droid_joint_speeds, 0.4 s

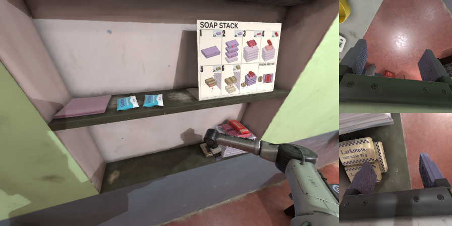R joints 22 78 -37 95 62 -90 134, 384 -612 80, -16 -31 -94, -87 49 -1, 79. L joints -32 127 38 99 120 -85 29, 486 388 409, 0 0 -100, 0 -100 0, 94. Torso joints 465. Head -42 33. Camera 226 -60 715, 62 -57 -54, -67 -74 0

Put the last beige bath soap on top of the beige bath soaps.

[-0.47, 0.76, -0.27, 0.64, 0.29, 0.74, 0.47, 0.16, 0.00, 0.00, 0.00, 0.00, 0.00, 0.00, 0.00, 0.00, 0.000, 0.00, 0.00]
